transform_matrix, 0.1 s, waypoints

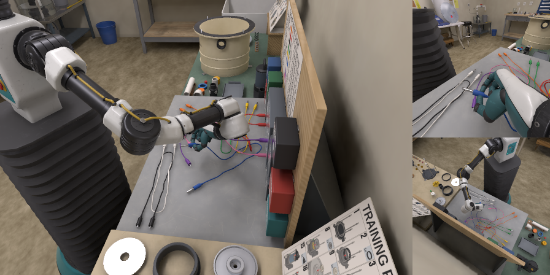R 274 -438 876, -46 38 -80, 59 81 4, 2, tips 19 33 107, 19 55 108, 6 45 63, -10 42 56, -22 41 51. Base. Camera -295 -1003 1583, 58 50 -64, 62 -78 -5
matrix: -0.663 0.587 -0.464 0.274 0.451 0.808 0.378 -0.438 0.598 0.041 -0.801 0.876; gripper: 0.002; thumb: 0.019 0.033 0.107; index: 0.019 0.055 0.108; middle: 0.006 0.045 0.063; ring: -0.010 0.042 0.056; little: -0.022 0.041 0.051
base: 0.000 0.000 0.000

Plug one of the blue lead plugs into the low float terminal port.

matrix: -0.599 0.678 -0.425 0.307 0.501 0.732 0.461 -0.427 0.624 0.063 -0.779 0.899; gripper: 0.000; thumb: 0.020 0.050 0.096; index: 0.023 0.036 0.095; middle: 0.006 0.045 0.062; ring: -0.010 0.044 0.055; little: -0.022 0.042 0.050
base: 0.000 -0.001 0.001
